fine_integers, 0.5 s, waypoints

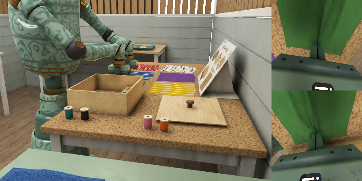R 380 61 823, 1 1 -100, 100 2 1, 2. L 380 239 822, 0 1 -100, -100 0 0, 2. Base. Camera 805 -1219 1202, -24 93 -29, 97 25 0
38009,6104,82264,22021,22376,167,195,38023,23896,82241,-22128,22180,82,178,0,0,0

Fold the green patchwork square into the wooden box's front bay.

38035,6018,88498,22010,22354,116,216,37930,24007,88428,-22129,22168,63,122,-10,-23,5
